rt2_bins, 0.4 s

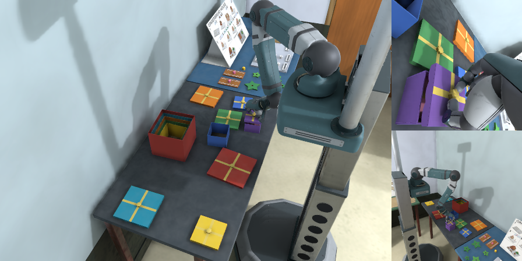R 297 -220 77, -7 -29 -96, 92 -38 5, 7, tips 17 30 107, 18 60 108, 7 44 67. Base. Camera 55 996 1213, 30 -64 -71, -92 -38 -4

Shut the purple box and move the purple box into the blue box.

0 127 129 127 118 121 130 244 128 128 128 128 128 128 128 128 128 128 128 128
